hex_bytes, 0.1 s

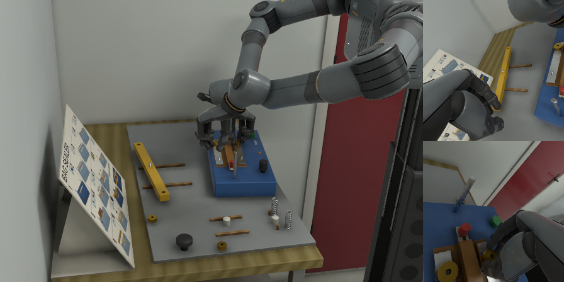R 109 749 1563, 0 100 0, 67 0 74, 19, tips 17 28 124, 25 64 125, 6 64 125, -13 41 67. L 29 633 1281, 1 100 0, 84 -1 -55, 12, tips 16 -33 124, 25 -61 125, 6 -61 124, -13 -40 67. Base. Camera 840, 1 44 90, 100 -3 0

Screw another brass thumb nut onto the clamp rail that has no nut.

8008008007FE808A94F918008407F38007E37FE8007E67F28008007F3800800800800800800DF2800800800800800800800800800800800800800800800
